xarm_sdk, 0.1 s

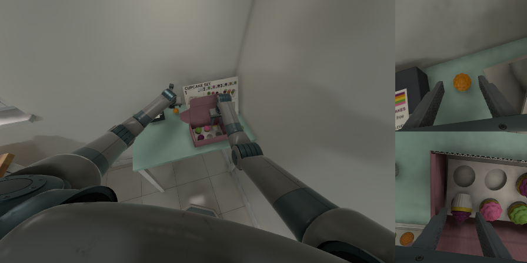R 745 5 80, 16 7 -98, -42 91 0, 56. L 818 336 116, 54 16 -82, 30 -96 1, 69. Base. Head 11 54. Camera 129 17 825, 57 11 -82, 20 -98 0
right.set_servo_cartesian([744.6, 5.1, 80.4, -179.8, 10.4, -155.1])
right.set_gripper_position(370)
left.set_servo_cartesian([818.1, 336.4, 116.1, 179.6, -34.6, 17.4])
left.set_gripper_position(461)
base.move(0.0, 0.0, 0.0)
head.move(11.5, 54.5)

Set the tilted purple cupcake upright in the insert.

right.set_servo_cartesian([747.9, 6.8, 53.9, -179.7, 10.5, -155.0])
left.set_servo_cartesian([817.9, 336.5, 116.1, 179.6, -34.6, 17.4])
head.move(11.4, 54.5)
